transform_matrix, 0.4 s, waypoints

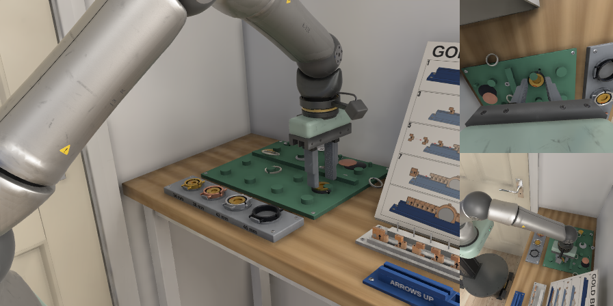R 629 -22 27, 0 0 -100, -100 9 0, 36. Camera -36 -548 404, 61 71 -35, 73 -67 -9
matrix: -0.088 -0.996 0.003 0.629 -0.996 0.088 0.000 -0.022 0.000 -0.003 -1.000 0.027; gripper: 0.036

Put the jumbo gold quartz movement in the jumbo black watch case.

matrix: -0.086 -0.996 0.001 0.629 -0.996 0.086 -0.001 -0.021 0.000 -0.001 -1.000 0.017
